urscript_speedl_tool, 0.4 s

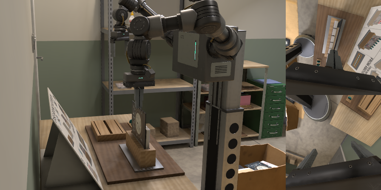R -122 242 1920, 0 100 0, -54 0 -84, 110. L -11 353 1280, 0 100 -1, -96 0 -28, 2. Base. Camera 578, 0 24 97, 100 -1 0

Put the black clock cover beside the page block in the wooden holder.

speedl(in_tool([0.000, 0.000, 0.000, 0.00, 0.00, 0.00]), a=5) # right
rq_move(0) # right
speedl(in_tool([-0.001, 0.000, 0.070, 0.00, 0.00, 0.00]), a=5) # left
rq_move(255) # left
set_base([0.000, 0.000, 0.000])
